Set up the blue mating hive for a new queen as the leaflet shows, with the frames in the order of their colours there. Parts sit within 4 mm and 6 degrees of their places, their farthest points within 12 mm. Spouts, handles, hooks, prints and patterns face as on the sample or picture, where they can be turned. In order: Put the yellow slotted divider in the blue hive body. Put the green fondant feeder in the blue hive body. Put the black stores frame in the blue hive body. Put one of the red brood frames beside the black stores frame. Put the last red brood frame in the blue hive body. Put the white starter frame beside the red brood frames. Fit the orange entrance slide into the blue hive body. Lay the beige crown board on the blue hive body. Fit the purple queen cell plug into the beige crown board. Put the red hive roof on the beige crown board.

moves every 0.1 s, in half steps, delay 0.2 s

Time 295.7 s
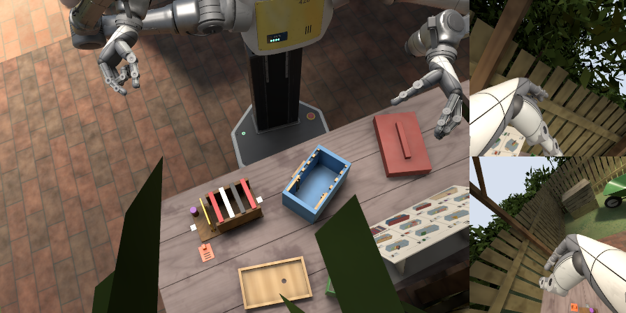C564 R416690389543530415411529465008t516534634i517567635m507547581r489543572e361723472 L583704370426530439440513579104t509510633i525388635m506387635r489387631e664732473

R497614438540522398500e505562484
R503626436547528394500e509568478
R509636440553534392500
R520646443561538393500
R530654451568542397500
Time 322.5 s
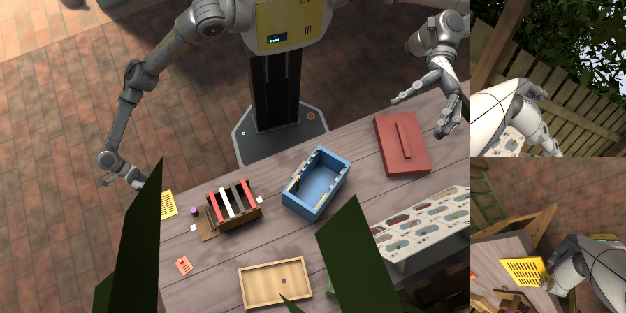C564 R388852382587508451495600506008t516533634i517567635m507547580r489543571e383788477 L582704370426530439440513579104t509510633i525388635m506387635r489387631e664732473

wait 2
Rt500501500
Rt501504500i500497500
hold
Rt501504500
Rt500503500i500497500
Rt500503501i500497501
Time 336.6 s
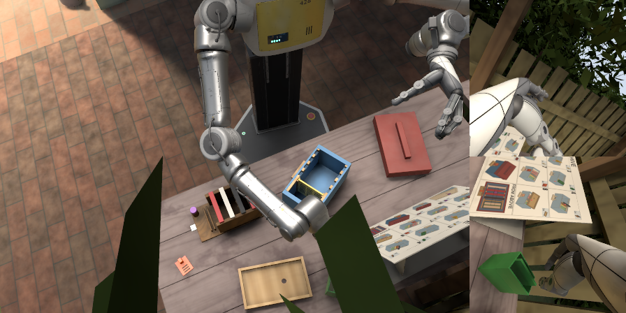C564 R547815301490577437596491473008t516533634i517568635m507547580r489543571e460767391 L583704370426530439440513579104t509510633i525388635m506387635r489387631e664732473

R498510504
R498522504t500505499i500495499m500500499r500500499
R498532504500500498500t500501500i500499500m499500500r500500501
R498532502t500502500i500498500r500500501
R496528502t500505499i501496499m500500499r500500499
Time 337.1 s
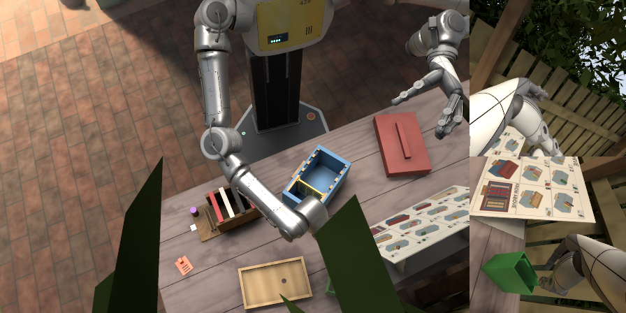C564 R547818301490577437596491473005t516535634i517566635m507547579r489543571e461768392 L583704370426530439440513579104t509510633i525388635m506387635r489387631e664732473

R498522502t500499500i499500500m500500501r500501500
R498520504t500504499i500496499m500500499r500500499
R498516504t499497501i499503501m500500501r500500501
R496508504
hold
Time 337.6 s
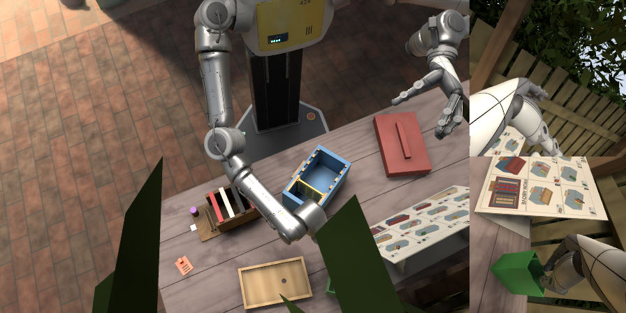C564 R547825301491577437596490473001t516538633i517563635m507547579r489544571e463771394 L583704370426530439440513579104t509510633i525388635m506387635r489387631e664732473

Ri500501500
hold
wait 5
Rt500503500i500498500
Rt501505500i500496500
hold
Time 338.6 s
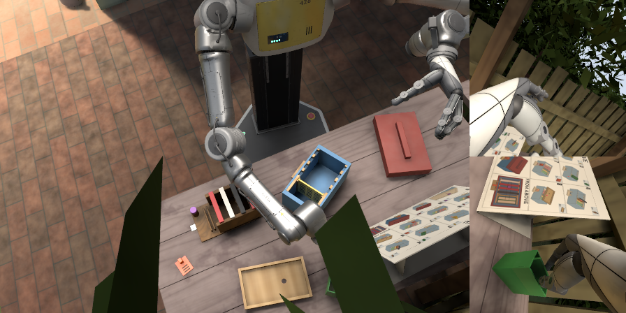C564 R547826301491577437596490473005t516536634i517566635m507547580r489543571e463771394 L583704370426530439440513579104t509510633i525388635m506387635r489387631e664732473

Rt501504500i501496500
Rt501504500i501496500
Rt501504500i501496500
Rt500502500i499500500
Rt500509497i501490496m500500499r500500499
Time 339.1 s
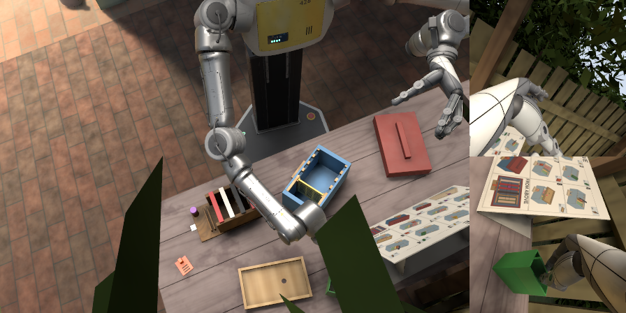C564 R547826301491577437596490473000t517541634i518561636m507547580r489543571e463771394 L583704370426530440440513579104t509510633i525388635m506387635r489387631e664732473

Rt502519492i504479491m500500496r500500497
Rt503527487i506472486
Rt503525488m500500497r500500497
Rt503525488i500473486m500500497r500500497
R498488502t503526488i504474487m500500497r500500497
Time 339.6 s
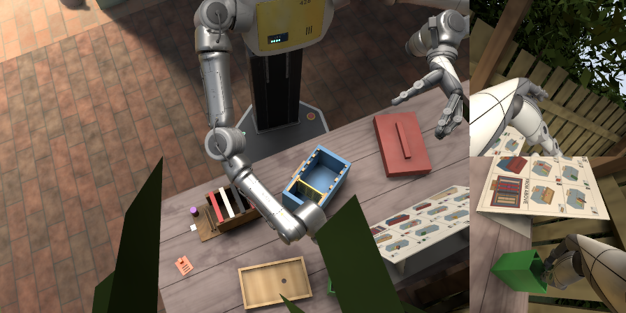C564 R547826301491577437596490473000t518544634i521559635m507547576r489543569e463771394 L583704370426530439440513579104t509510633i525388635m506387635r489387631e664732473

R498470504t503526488m500500497r500500497
R496446506t503526488m500500497r500500497
R494420508500498500500t503526488m500500497r500501497e477470483
R493402516500494500500t503526488m500500497r500501497e467462479
R489390524500488500500t503526488m500500497e459460482
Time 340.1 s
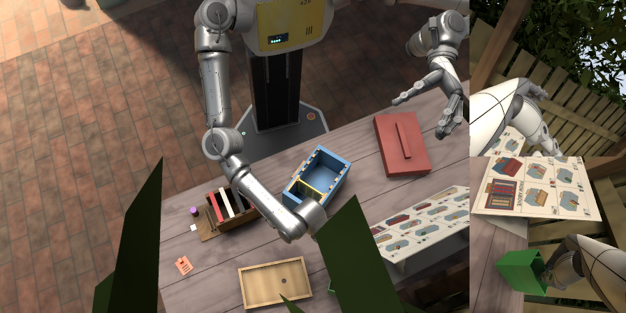C564 R546819301491577437596490473000t517543634i518559635m507547572r489544564e461770393 L583704370426530440440513579104t509510633i525388635m506387635r489387631e664732473

R484396541500480500500t503526488m500501497r500501498e447466488
R478402555500472500500t503526488
R471424569500466500500t503526488i505474488r499501499
R469444575502462500500t503526488r499502499
R467468577502460500500t503526488
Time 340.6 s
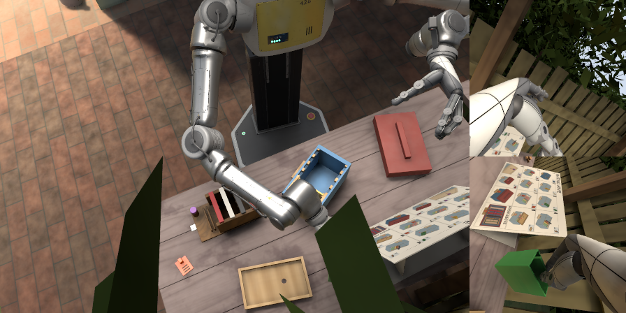C564 R544794310501577436599490489000t517543634i518559635m507548568r489545561e448761390 L583704370426530440440513579104t509510633i525388635m506387635r489387631e664732473

R469484577502460500500t503526488i505474487
R469494575502460498500t503527488
R469496575502460498500t503527488
R469498575500458500500t503527488
R469500577500458500500t503527488
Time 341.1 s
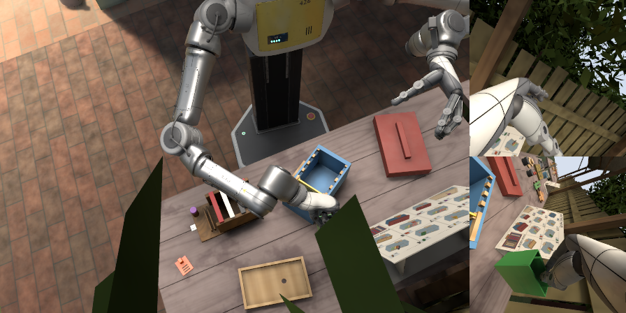C564 R537789330522577440597490523000t517543634i518559635m507548568r488547560e431763394 L583704370426530440440513579104t509510633i525388635m506387635r489387631e664732473

R469500577502460500500t503527488
R471498575502460500500t503527488
R471500575502460500500t503527488
R471502575502458500500t503527488
R473504571502460500500t503527488
